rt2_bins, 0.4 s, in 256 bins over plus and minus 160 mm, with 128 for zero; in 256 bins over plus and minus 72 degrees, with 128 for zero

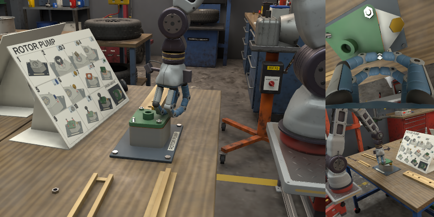R 678 8 73, 1 0 -100, -37 -93 -1, 8, tips 18 -11 130, 18 13 131, -18 6 128, -18 -7 128. Base. Camera 554 849 405, 16 -92 -34, -98 -18 1

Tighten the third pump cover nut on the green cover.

0 129 130 129 128 129 117 235 128 124 130 128 134 131 128 128 129 128 127 129 128 128 128
